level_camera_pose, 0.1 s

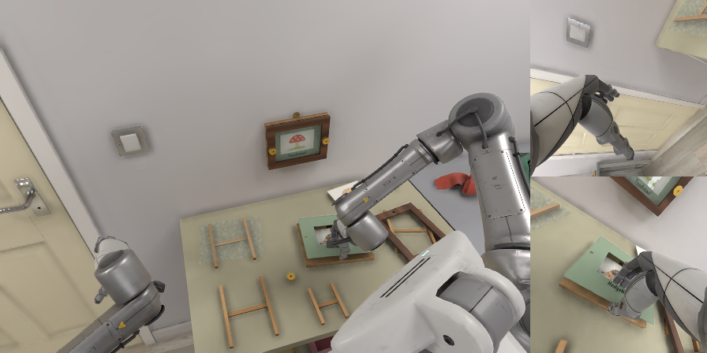R 190 852 660, -3 100 2, -7 -2 100, 38, tips 14 24 134, 26 78 135, 7 79 135, -11 46 60. L -409 701 485, -58 81 2, 17 14 -98, 104, tips 9 10 133, 25 -112 135, 7 -113 135, -11 -113 131. Base. Camera 898, -3 65 76, 100 4 0
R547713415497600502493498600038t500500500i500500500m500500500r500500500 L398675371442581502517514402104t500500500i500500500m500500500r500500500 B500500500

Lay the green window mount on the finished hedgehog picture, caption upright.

R547714415497600502493498600024t501507499i499495500m500496499r500499501 L398675371442581501517514402104
